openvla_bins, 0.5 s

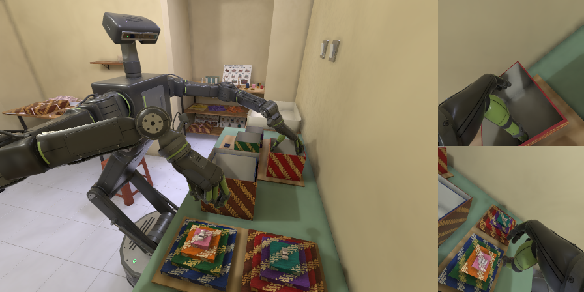R -29 130 485, -1 88 48, 97 13 -22, 38, tips 15 20 124, 24 74 126, 6 73 125, -10 40 66, -22 39 60. L 322 28 936, 1 89 46, -95 -14 27, 96, tips 16 21 120, 21 -101 126, 4 -103 126, -13 -107 122, -27 -102 103. Base. Camera 581, 0 -88 -47

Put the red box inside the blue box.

128 128 128 128 128 128 100 128 128 128 128 128 128 128 128 128 128 128 128 128 128 128 124 98 108 128 128 128 255 128 128 128 128 128 128 128 128 128 128 128 128 128 128 128 128 128 128
